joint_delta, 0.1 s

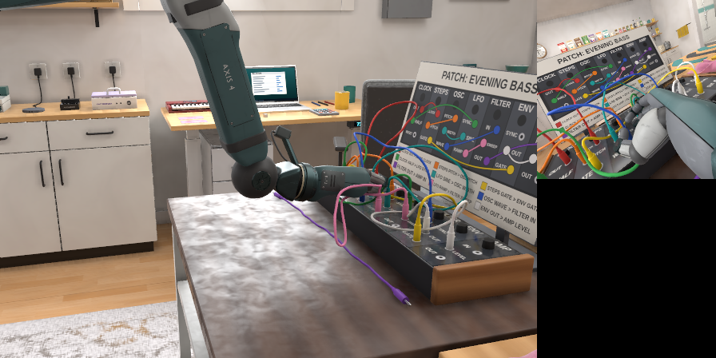R joints 20 69 95 -60 72, 725 -200 900, 88 29 -37, 35 -93 10, 6, tips 18 32 106, 18 62 108, 7 44 74. Torso joints 705. Camera -10 -821 1188, 61 75 -28, 77 -63 -1

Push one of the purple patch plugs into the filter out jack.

R502480519502497501t500497500i499503500m500500500
